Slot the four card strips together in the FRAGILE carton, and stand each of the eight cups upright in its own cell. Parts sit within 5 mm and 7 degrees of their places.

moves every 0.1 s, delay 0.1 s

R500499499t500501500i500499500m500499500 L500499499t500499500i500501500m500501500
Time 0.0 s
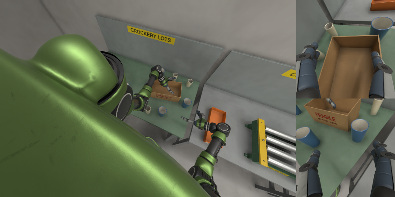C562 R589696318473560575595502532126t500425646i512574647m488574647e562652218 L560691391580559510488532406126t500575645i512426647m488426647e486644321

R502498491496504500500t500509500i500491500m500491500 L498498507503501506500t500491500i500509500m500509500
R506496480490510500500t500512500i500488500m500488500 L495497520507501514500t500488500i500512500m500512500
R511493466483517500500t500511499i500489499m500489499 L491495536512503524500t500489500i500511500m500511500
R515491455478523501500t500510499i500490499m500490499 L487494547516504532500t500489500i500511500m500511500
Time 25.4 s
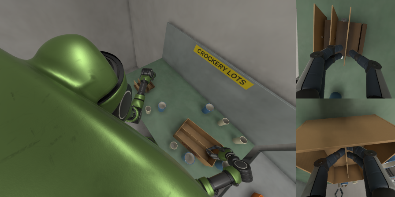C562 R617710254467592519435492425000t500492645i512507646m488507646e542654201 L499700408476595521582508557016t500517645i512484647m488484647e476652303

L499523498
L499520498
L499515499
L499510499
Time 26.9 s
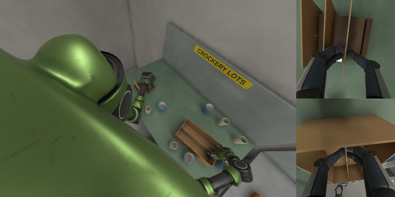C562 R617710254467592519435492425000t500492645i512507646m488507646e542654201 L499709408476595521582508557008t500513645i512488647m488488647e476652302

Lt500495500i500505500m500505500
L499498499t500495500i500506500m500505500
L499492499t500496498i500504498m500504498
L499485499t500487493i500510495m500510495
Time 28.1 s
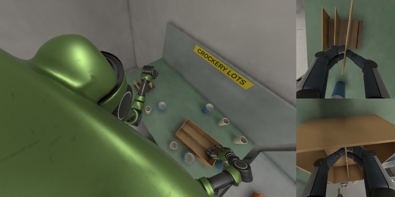C562 R617710254467592519435492425000t500492645i512507646m488507646e542654201 L505685399477595523586508551000t500507644i512493646m488493646e476653298

L542495426499517501500
L543499425499517500500
L543500425499517500500
L543501425499518500500
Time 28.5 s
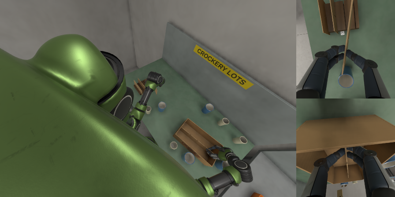C562 R617710254467592519435492425000t500492645i512507646m488507646e542654201 L518682378480594526593510535000t500507644i512493646m488493646e473654285

L543501425499518500500
L543501425499518500500
L543501425499518500500
L543500425500518500500
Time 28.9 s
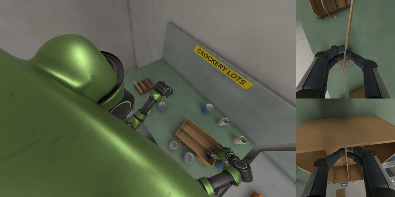C562 R617710254467592519435492425000t500492645i512507646m488507646e542654201 L532682355485594529598511516000t500507644i512493646m488493646e466654277

L544501425500518500500
L544501425499518500500
L543501425499518500500
Rt500508497 L543501425499518500500
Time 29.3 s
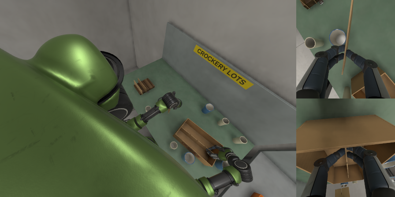C562 R617710254467592519435492425000t500492645i512507646m488507646e542654201 L546682332490594532599511497000t500507644i512493646m488493646e461653277

L543501425499518500500
L543500424499518500500
L544500424499518500500
L544500424499518500500
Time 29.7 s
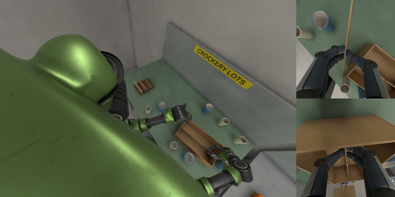C562 R617710254467592519435492425000t500492645i512507646m488507646e542654201 L560682309496594533597512478000t500507644i512493646m488493646e464654281

L543501426499517500500
L540501430500516500500
L535500440500514500500
L527500452499512500500
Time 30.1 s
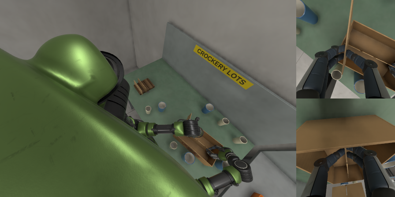C562 R617710254467592519435492425000t500492645i512507646m488507646e542654201 L573682287501594534591513461000t500507644i512493646m488493646e475654282

L517500469
L508500483499504500500
hold
hold
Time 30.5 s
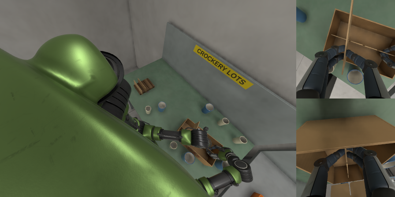C562 R616710254467592519435492425000t500492645i512507646m488507646e542654202 L580682275504594533587513452000t500507644i512493646m488493646e482653281

hold
hold
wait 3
L498499501
Lt500481490i500518491m500518491
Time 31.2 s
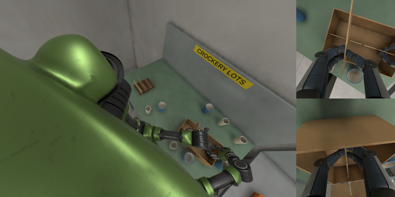C562 R617710254467592519435492425000t500492645i512507646m488507646e542654201 L581682274504594533587513452000t500507644i512493646m488493646e482653280

hold
hold
hold
R498499499500501500500 L498505502
R498499499500502500500 L498511503
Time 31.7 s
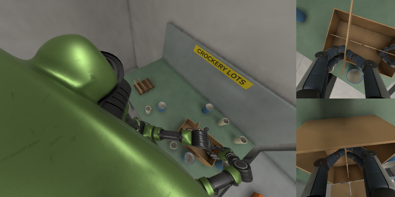C562 R617710254467592519435492425000t500492645i512507646m488507646e542654201 L581682274504594533587513452000t500507644i512493646m488493646e482653280

L497517504500501499500
L497520503500503499500
L496524503500509499500
L494527503500514500500
